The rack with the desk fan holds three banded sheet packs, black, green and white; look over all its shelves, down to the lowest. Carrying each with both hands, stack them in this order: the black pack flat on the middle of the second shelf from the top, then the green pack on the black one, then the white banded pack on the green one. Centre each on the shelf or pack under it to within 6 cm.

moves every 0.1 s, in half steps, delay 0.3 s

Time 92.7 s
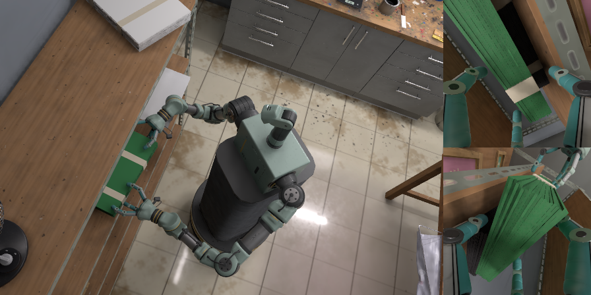C564 R463894437436522427485403483111t500437647i555532646m444532647e553925496 L454895365411509545508600496113t500567646i555468647m444468647e563878298

L522496490
R509498507
hold
hold
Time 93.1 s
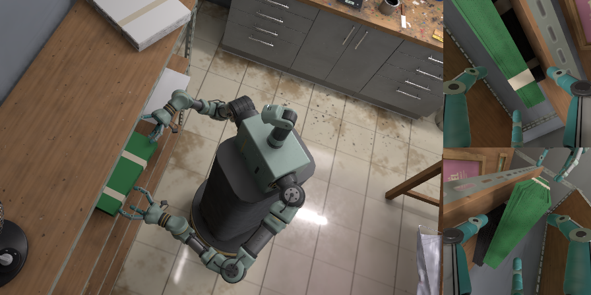C564 R468894443436523427485403483111t500437647i555532646m444532647e559924500 L460895362411509545508600496112t500564647i555468647m444468647e568877293

hold
hold
hold
R504496500
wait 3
R519496493496498501500
R537494486493498503500 L503494501
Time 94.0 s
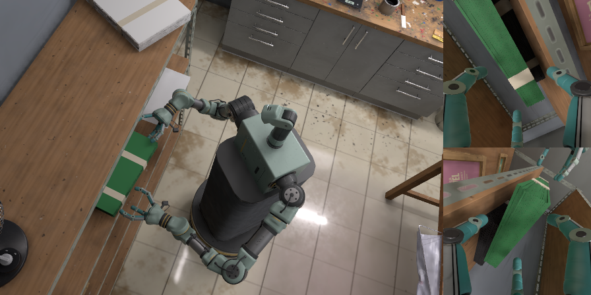C564 R468894443436522427485403483111t500437647i555532646m444532647e559924500 L461895362411509545508600496112t500564647i555468647m444468647e568877293

R565494475489496504500 L504490500
R586494467484496504500e579522466 L504486500503498501500
R598492459479494506500e594524456 L504482500
R600486453475492507500 L504478500
R578472447471490507500 L505466502503498501500
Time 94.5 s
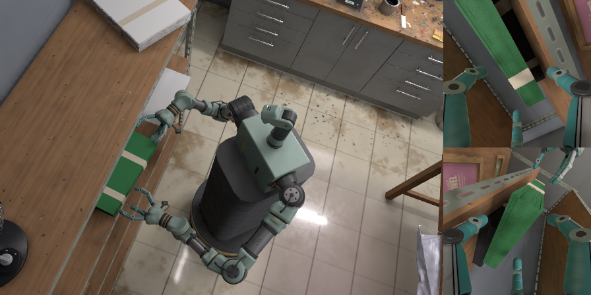C564 R474894441437519425487402487111t500437647i555532646m444532647e567927497 L461894362411509545508600496112t500564647i555468647m444468647e568876293

R549456443467488508500 L504454505
R514448448467486508500 L497448510503498501500
R491448459466486506500 L489448515503498501500
R469462482472488506500 L474462521
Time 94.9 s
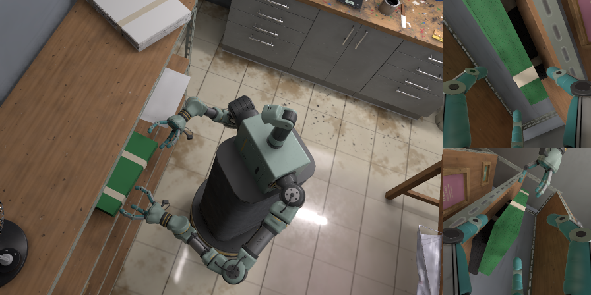C564 R488891433439506421491400500111t500437647i555532646m444532647e579931488 L461891362411508544508600498112t500564647i555468647m444468647e567873292

R455476504480492503500 L460476524
R446488516488498502500 L450488526501500502500
R443494519496504501500 L445492525500500504500e456506542
R441496520502510499500 L441496525
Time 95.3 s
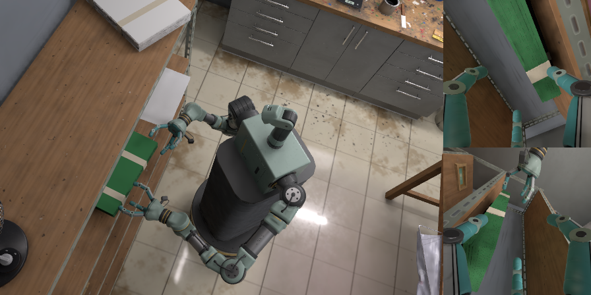C564 R486883427445490417494402516111t500437647i555532646m444532647e573933481 L458884364410507543507600499112t500564647i555468647m444468647e563869294

R439496519504512499500 L436496524500500506500
R432496519506514498500 L433496526500498506500t500499500
R428498519506514500500t500499500 L432498524499498509500
R431496520506514500500 L432498524t500499500
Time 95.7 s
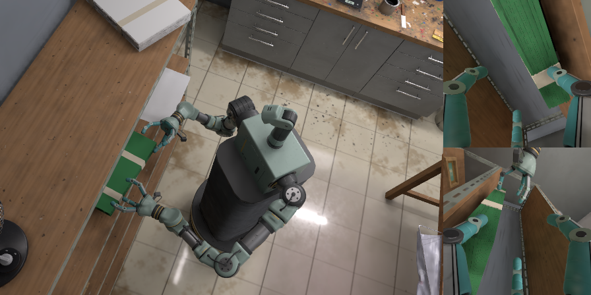C564 R477883430444488418494402519112t500437647i555532646m444532647e565933482 L450883368410506543506600499112t500564647i555468647m444468647e556870300

R434496519504514500500 L436498522498498507500
R442496516504512500500 L443498519500498506500
R451496512504510500500 L453498516500498506500
R472496506504508499500 L474498510
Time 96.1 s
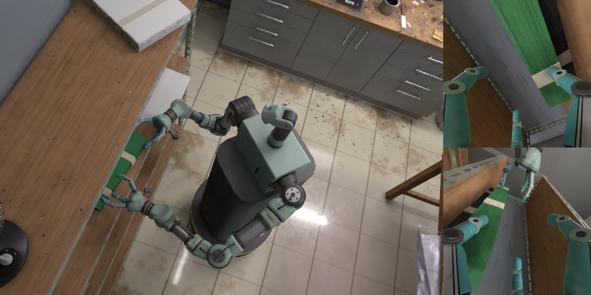C564 R466882433438490422495402516111t500437647i555532646m444532647e557931482 L438883372410503543502600498111t500564646i555468647m444468647e550874310

R493494498t500498500 L496494501
R518494491 L521492492
R538492481 L540488482
R560488473 L558486474
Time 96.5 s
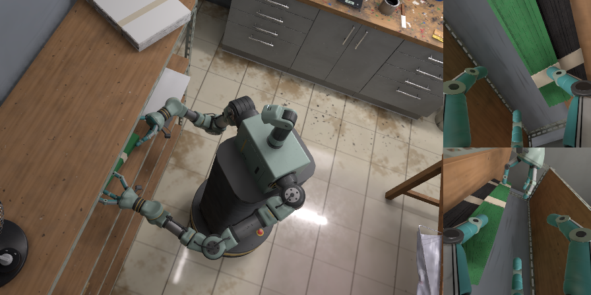C564 R459882435434492425495401515111t500437647i555532646m444532647e552931482 L431883374409501542500600498111t500563646i555468647m444468647e547877316

R571484469t500501500 L570484469
R570486469 L568486470e540484442
R559488475 L557488476
R539492483 L539492485
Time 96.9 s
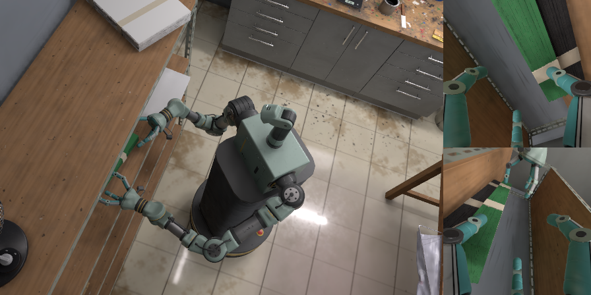C564 R464881433433493426495401514112t500435647i555532646m444532647e557932480 L437882372409500542499600498111t500563647i555468647m444468647e552875309

hold
hold
hold
hold
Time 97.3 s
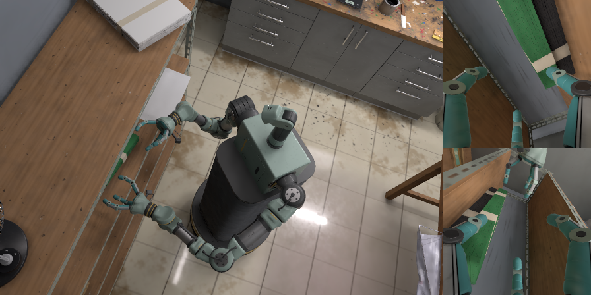C564 R472880429433493426495401514112t500436647i555532646m444532647e562933478 L445880368409500542499600498111t500563647i555468647m444468647e556873303

R508492482496492501500
R515486460494482502500
R523480431491468504500
R532472409487456505500
